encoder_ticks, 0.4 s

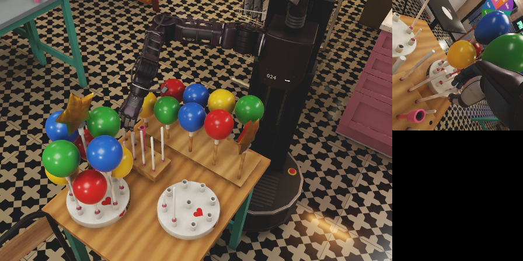R joints 110 80 -108 97 71 -54 19, 518 -432 225, 8 -17 -98, 100 3 7, 16, tips 13 25 104, 20 53 105, 6 54 105, -8 34 55, -18 33 50. Torso joints 599. Base. Camera 1314 43 1204, -65 -20 -74, -34 94 4
3300,2956,815,3151,2859,1432,2266,16,13,25,104,20,53,105,6,54,105,-8,34,55,-18,33,50,599,0,0,2048

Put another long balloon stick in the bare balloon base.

3308,2955,780,3148,2851,1461,2275,6,13,29,104,20,47,105,6,48,105,-8,34,55,-17,33,50,600,0,0,2048
